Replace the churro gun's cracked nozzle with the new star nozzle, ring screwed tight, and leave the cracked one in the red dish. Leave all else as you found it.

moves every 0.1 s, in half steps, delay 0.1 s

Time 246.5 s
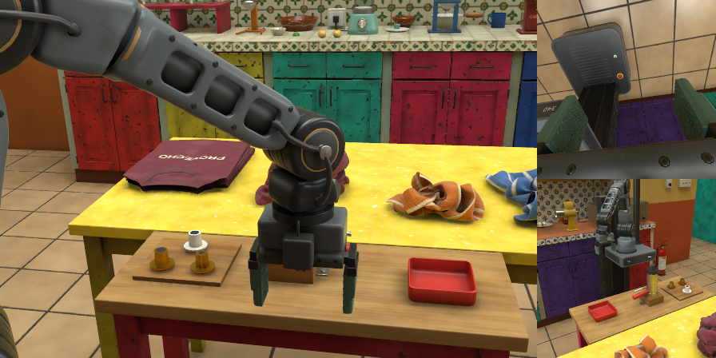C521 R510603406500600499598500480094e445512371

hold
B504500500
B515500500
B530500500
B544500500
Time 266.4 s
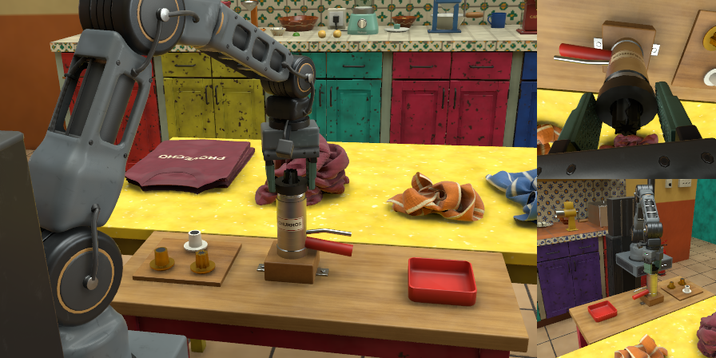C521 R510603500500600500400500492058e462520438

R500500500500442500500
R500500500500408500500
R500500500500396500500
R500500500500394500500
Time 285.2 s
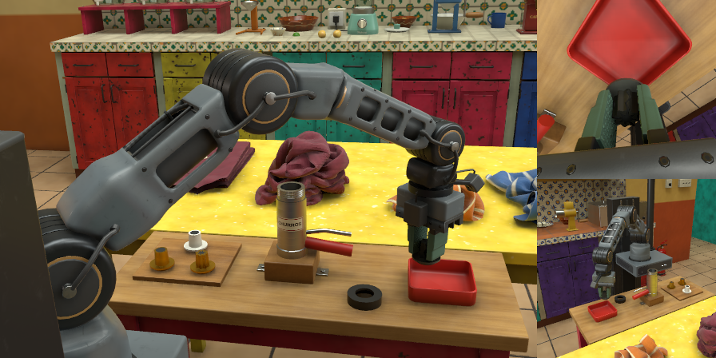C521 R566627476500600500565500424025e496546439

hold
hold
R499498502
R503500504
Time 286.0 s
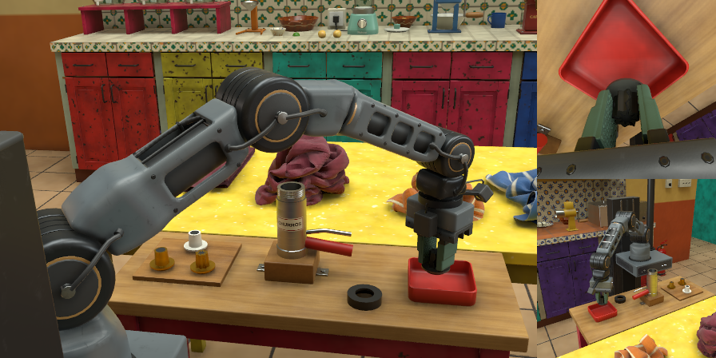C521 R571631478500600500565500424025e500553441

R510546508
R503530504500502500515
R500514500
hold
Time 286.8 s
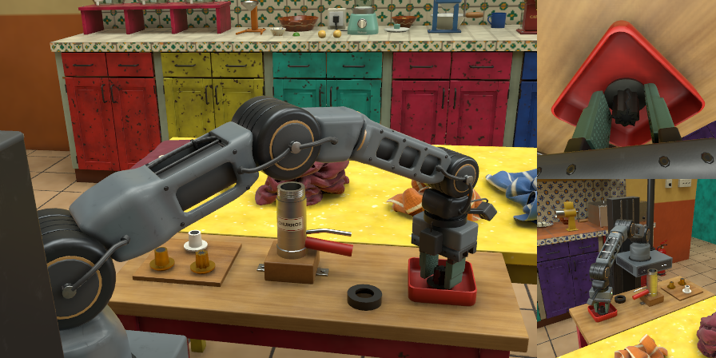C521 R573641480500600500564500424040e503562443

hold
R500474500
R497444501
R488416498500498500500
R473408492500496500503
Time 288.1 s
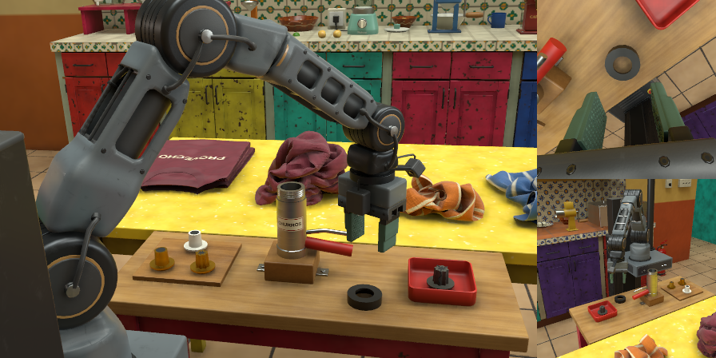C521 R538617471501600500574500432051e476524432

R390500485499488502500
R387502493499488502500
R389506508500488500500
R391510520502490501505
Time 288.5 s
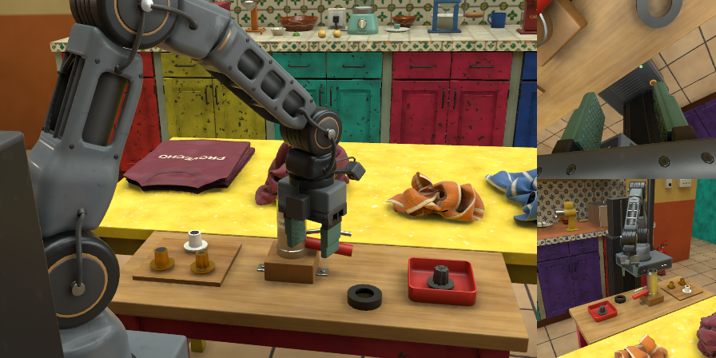C521 R514617467501600500579499439054e461515425

R392514535501490503500
R398518545499490502500
R406524556499490502500
R410526565501490503504
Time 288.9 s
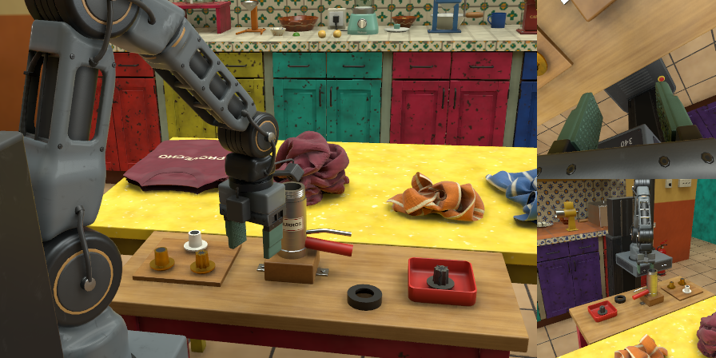C521 R494619472501600500583500444059e451513424

R415526572501490503500
R420528575500490500500
R433524564500494500500
R451518548502496501500
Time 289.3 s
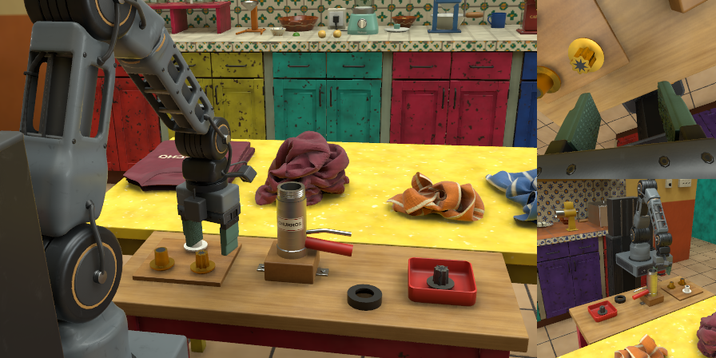C521 R472625488501600499587499452063e449515433

R473510529
hold
hold
hold
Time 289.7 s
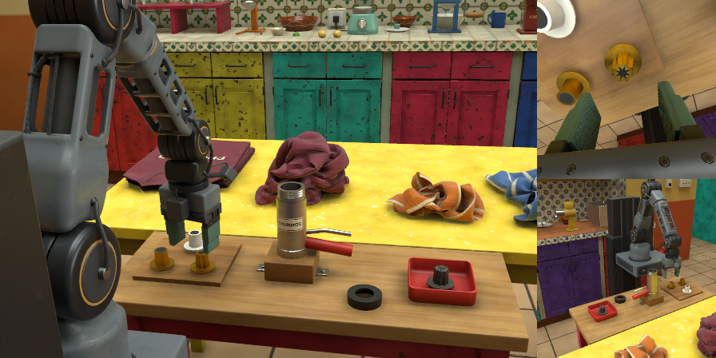C521 R466627494501600500588499453063e448517438

R506512510500498500490
R510526519500500500481
R511540522
R509544516500500500500
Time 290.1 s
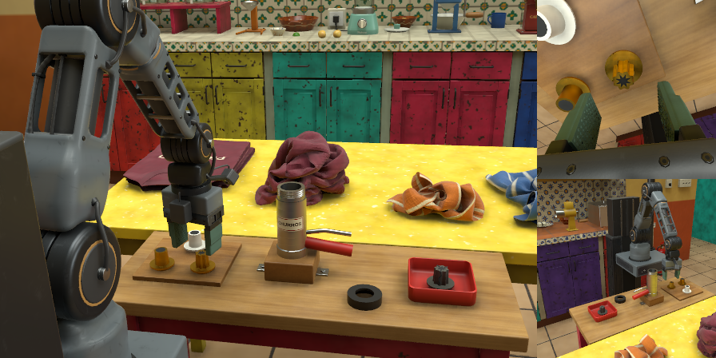C521 R467630496500600500588500453058e449518441

R506540510
R503532504
R500518500
hold
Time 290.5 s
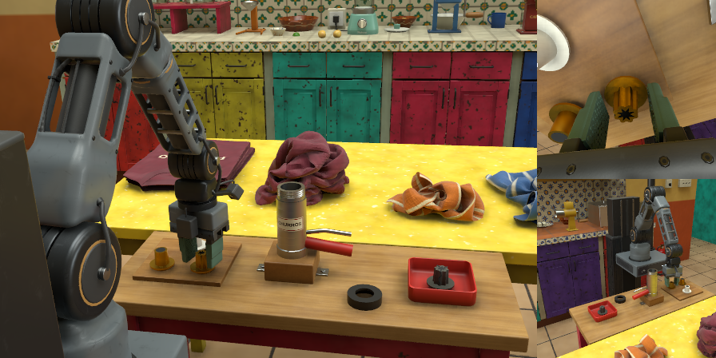C521 R468639498500600500588500453044e451522448

hold
R500498500500500500469
hold
R500500500
hold
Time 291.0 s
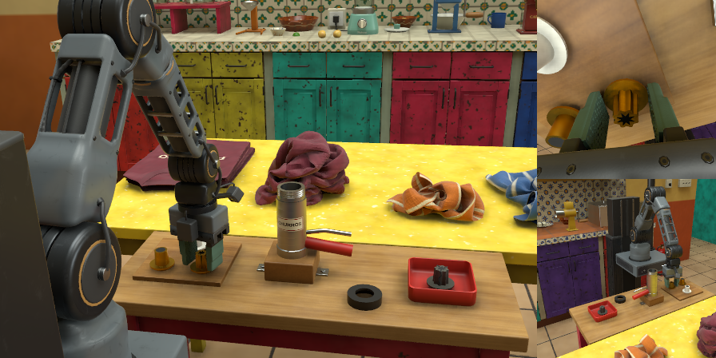C521 R468639498500600500588500453044e452523449

hold
hold
hold
hold
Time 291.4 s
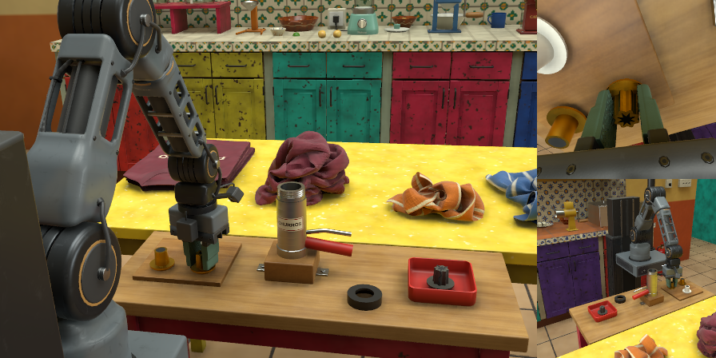C521 R468639498500600500588500453025e452523449

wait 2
R500476500
R500448500
R500422500
R500406500
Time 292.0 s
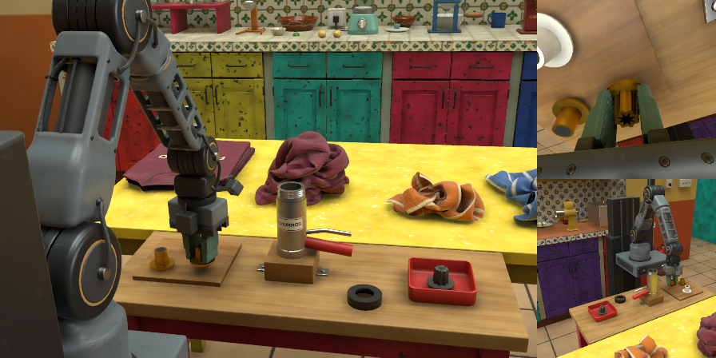C521 R468634498500600500588500453025e451520445

R500396500
R503394499
R512398500499502502500
R527402501
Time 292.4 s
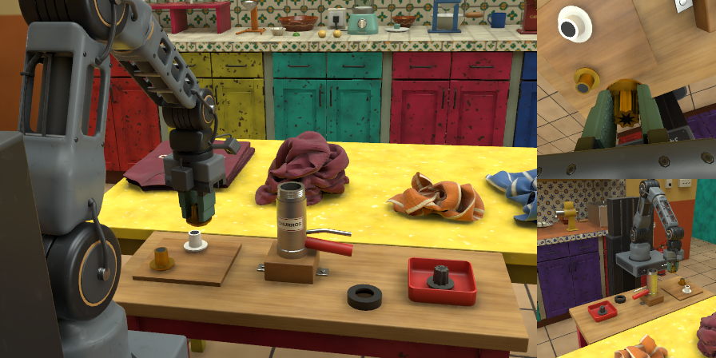C521 R468612498501600500588500453025e446514432

R547412501500504500500
R567428502500508500500
R585450503500510500500
R598470504498512499500
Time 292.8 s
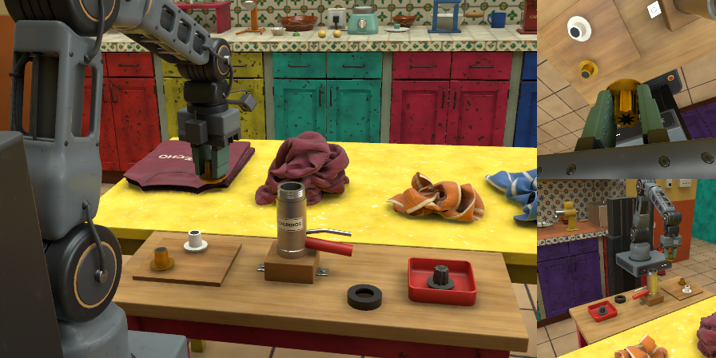C521 R478593499500600500587500450025e447513426

R604486502499512497500
R603498504501512498500
R591518504500512500500
R576536503500510500500
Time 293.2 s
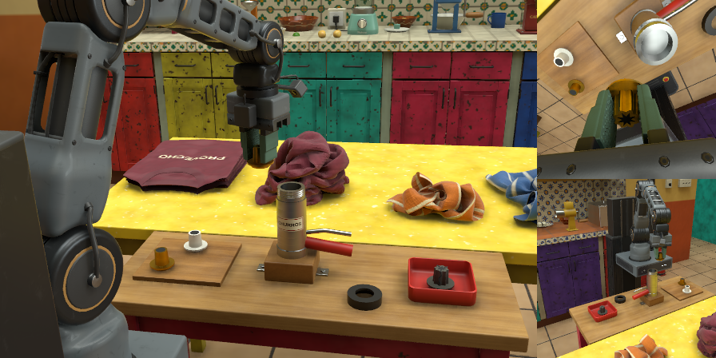C521 R499589499500600500582500443025e454515432

R545544502
R513538500
R500524500
R497508501
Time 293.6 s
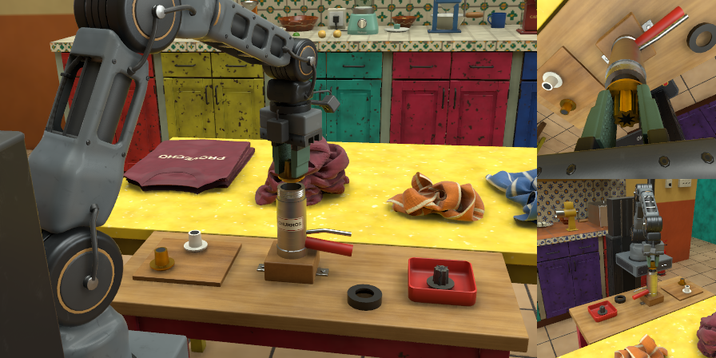C521 R510596500499600500579500439025e461519437

hold
hold
R500500500
R500502500
R500504500
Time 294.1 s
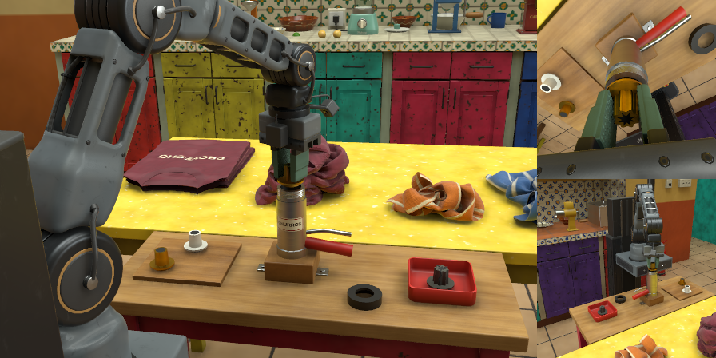C521 R510598500500600500579500439025e461519437

R500508500
R500510500
R500510500
R500510500
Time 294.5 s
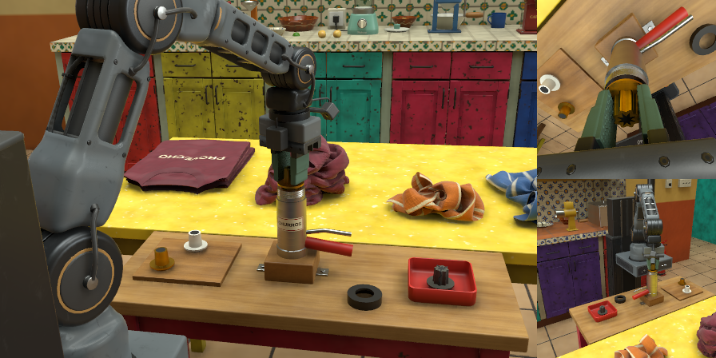C521 R510600500500600500579500439025e461519437

R500512500
hold
R500500500
hold
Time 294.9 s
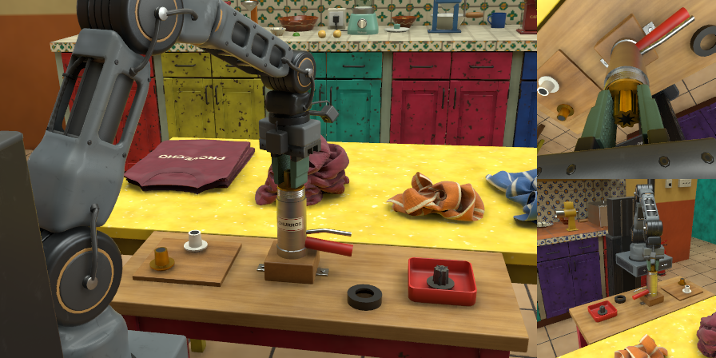C521 R510601500500600500579500439025e462520438

hold
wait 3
R500500500500500500515
hold
hold
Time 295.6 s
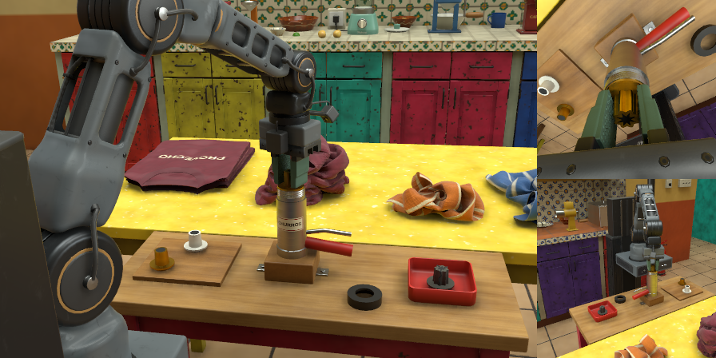C521 R510601500500600500579500439025e462520438

hold
hold
hold
R500490500500500500504
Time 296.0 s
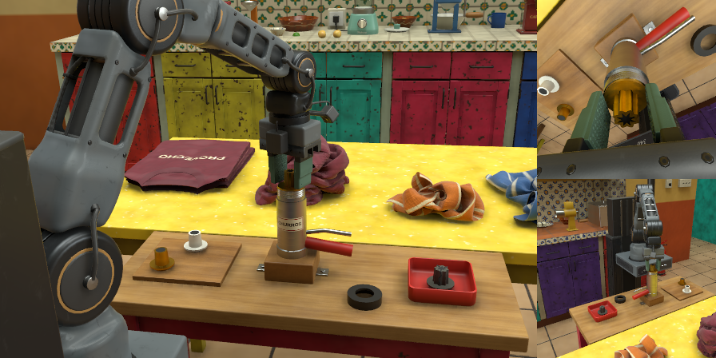C521 R510601500500600500579500439040e462520438

R500468500
R505446496500498500508
R515428485501496498500
R532434467500490500504
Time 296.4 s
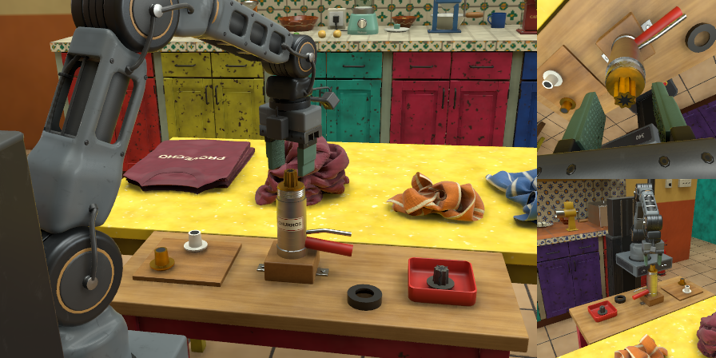C521 R511593499500600500580500440052e461519436

R550466445500482500500
R564498433498476499504
R568512425498476499500
R564524428500476500505
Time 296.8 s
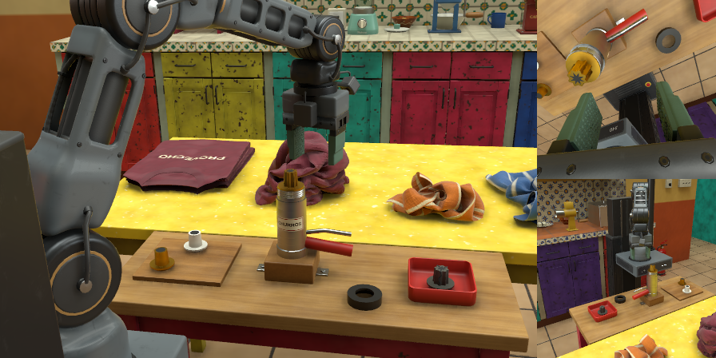C521 R520587489500600500586500450060e462517431

R561538433500476500500
R557556442498478499504
R546572452498480499500
R533584465499484497505
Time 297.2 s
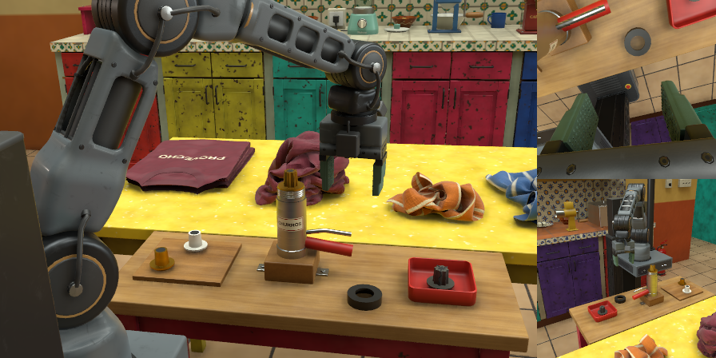C521 R535597473500600500595500467069e468518428

R520594479499488497500
R510598490500490500504
R504600497500492500500
R500590500500494500500
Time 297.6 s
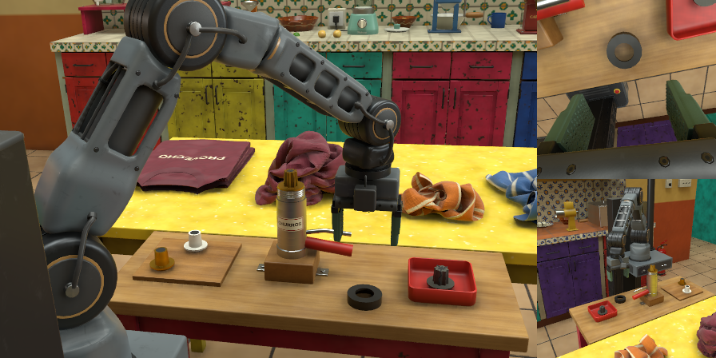C521 R539614469500600500597500476078e475523430

R499570502
R500546500501498498500
R500520500
R500504500500500500503
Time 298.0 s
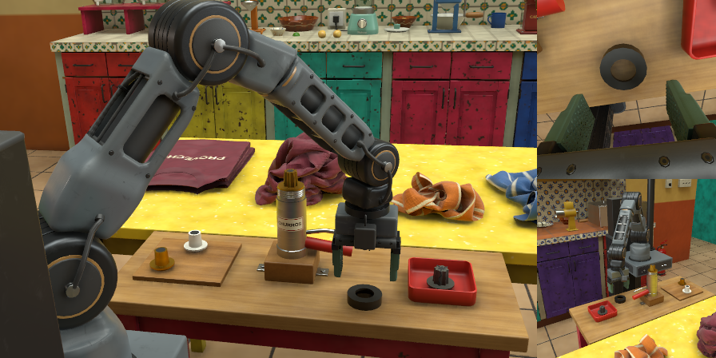C521 R539631469500600500598500479078e481528434

R500498500
hold
hold
hold
R501516507500500500497
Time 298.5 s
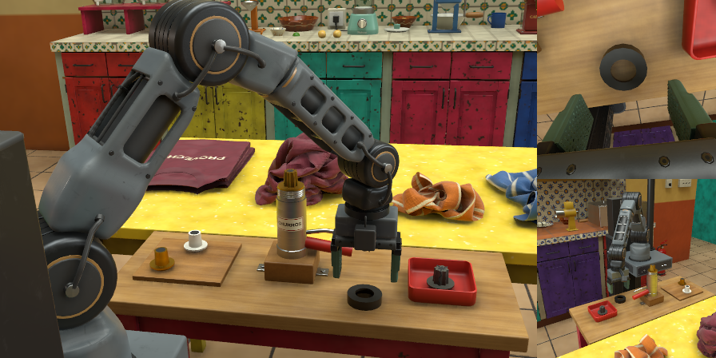C521 R539631469500600500598500479081e482528434

R501532514500500500495
R501546514
R501550510
R501546507
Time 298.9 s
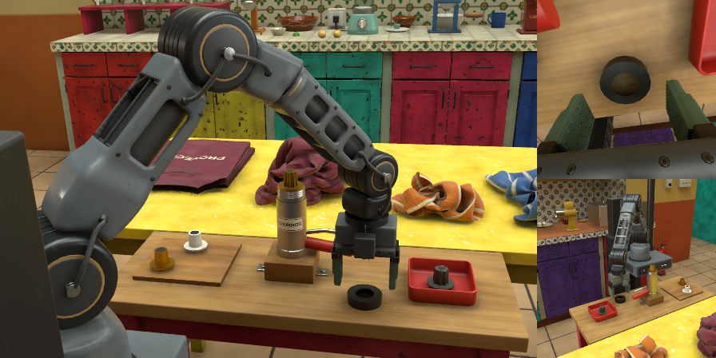C521 R539637471500600500598500479076e484532437

R501534503
R500518500
hold
hold
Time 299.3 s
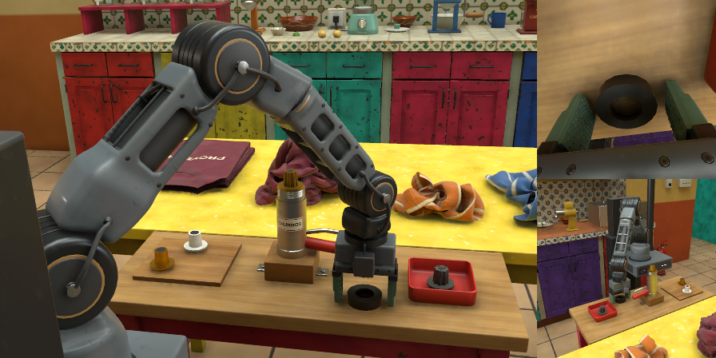C521 R539644472500600500598500479076e487536439

R500498500500500500470
hold
hold
hold
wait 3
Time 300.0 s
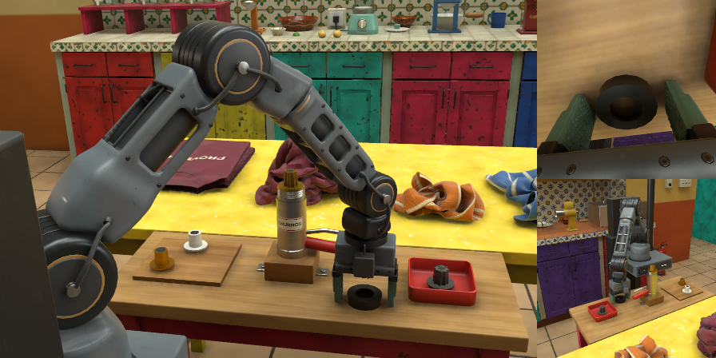C521 R539644472500600500598500479072e487536439

hold
hold
hold
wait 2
R500474500
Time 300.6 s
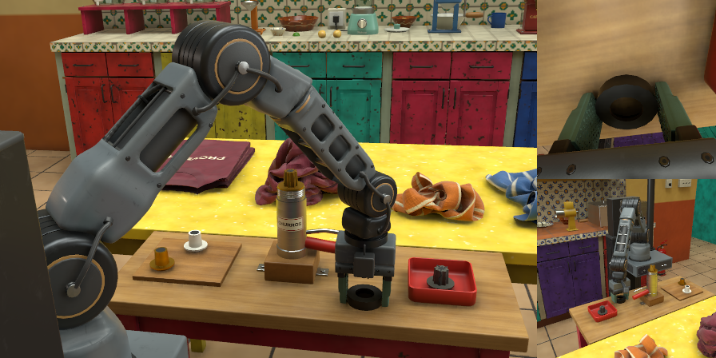C521 R539644472500600500598500479059e487536439

R500444500
R498412499500498500500
R500390500500494500500
R500378500500472500500
